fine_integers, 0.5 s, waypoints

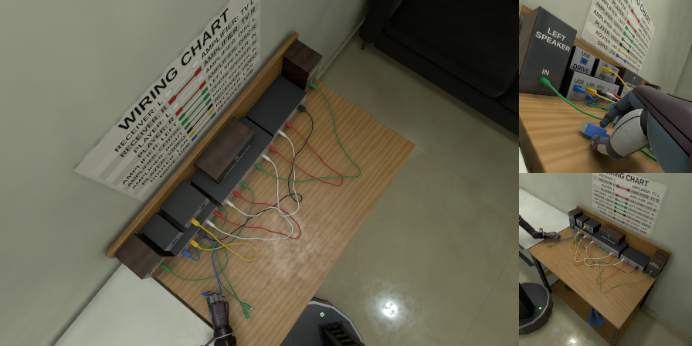R 391 -404 18, 36 -61 -71, -21 -79 57, 6, tips 13 26 104, 13 54 105, 5 36 63, -8 34 56, -18 33 50. Base. Camera 187 -525 1240, -3 -24 -97, -99 14 0
39073,-40381,1773,24307,-1104,5471,622,1349,2644,10391,1281,5407,10517,535,3644,6277,-816,3391,5556,-1798,3310,5011,0,0,0

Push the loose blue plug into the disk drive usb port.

39009,-40720,1564,25665,-1712,6008,1171,1113,2071,10493,1214,5464,10536,529,3641,6291,-819,3397,5517,-1784,3311,5017,0,0,-1
